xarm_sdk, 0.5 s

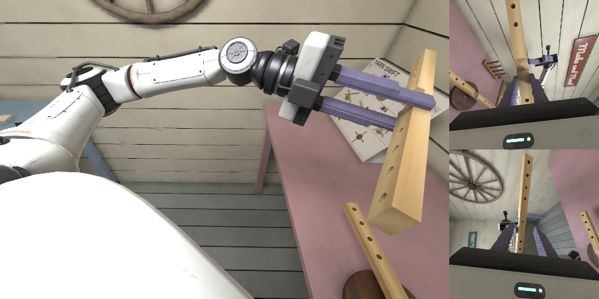R 531 -119 1276, 2 93 -38, 0 -38 -93, 54. L 473 12 1232, 25 -96 -11, -3 -12 99, 32. Base. Head 41 43. Camera 133 54 1378, 55 48 -69, 66 -75 0
right.set_servo_cartesian([530.6, -119.5, 1275.6, -112.2, -0.2, -0.9])
right.set_gripper_position(358)
left.set_servo_cartesian([473.4, 11.7, 1231.9, 96.5, -3.3, 14.1])
left.set_gripper_position(210)
base.move(0.0, 0.0, 0.0)
head.move(41.2, 43.3)

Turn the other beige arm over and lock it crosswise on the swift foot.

right.set_servo_cartesian([539.7, -125.2, 1276.1, -109.7, 0.0, 0.1])
left.set_servo_cartesian([461.4, -51.1, 1251.7, 75.7, 2.8, 12.1])
left.set_gripper_position(143)
base.move(0.0, -0.1, 0.0)
